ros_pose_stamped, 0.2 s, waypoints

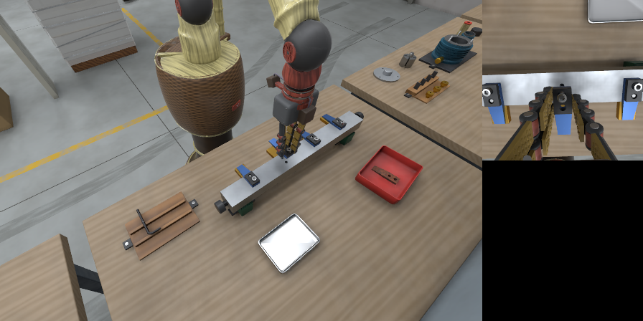R 572 -255 1023, -1 0 -100, -31 -95 0, 26. Base. Camera 720 -649 1501, -37 48 -80, 81 59 -3
pose: {position: {x: 0.5718, y: -0.2548, z: 1.0228}, orientation: {x: -0.988, y: 0.156, z: 0.003, w: 0.002}}
gripper: {position: 0.0255}
base: {forward: 0.0000, left: 0.0000, turn_left: 0.000}

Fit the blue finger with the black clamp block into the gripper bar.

pose: {position: {x: 0.5710, y: -0.2546, z: 1.0141}, orientation: {x: -0.988, y: 0.156, z: 0.001, w: 0.002}}
gripper: {position: 0.0167}
base: {forward: 0.0001, left: 0.0000, turn_left: 0.000}
